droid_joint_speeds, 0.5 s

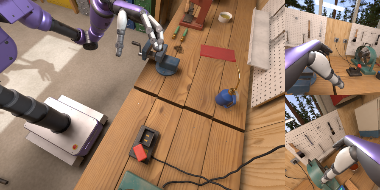R joints 70 40 -40 134 23 -105 125, 788 -255 412, 73 50 -47, 59 -81 7, 168, tips 26 -18 216, 37 182 218, 7 183 219, -22 184 213, -49 181 180. L joints 15 33 29 129 69 -74 35, 681 450 255, 40 -71 -58, -91 -20 -37, 168, tips 26 18 216, 37 -182 218, 7 -183 219, -22 -184 213, -49 -180 180. Torso joints 405. Camera 903 44 681, -20 42 -89, 91 42 -1

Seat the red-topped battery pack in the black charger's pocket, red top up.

[0.00, 0.00, 0.00, 0.00, 0.00, 0.00, 0.00, 0.00, 0.000, 0.000, 0.000, 0.000, 0.000, 0.000, 0.000, 0.000, 0.000, 0.000, 0.000, 0.000, 0.000, 0.000, 0.000, 0.19, -0.02, -0.40, 0.18, -0.55, -0.11, 0.43, 0.25, 0.000, -0.051, 0.003, 0.000, 0.051, 0.002, 0.000, 0.046, 0.000, 0.000, 0.046, 0.000, 0.000, 0.015, 0.009, 0.000]
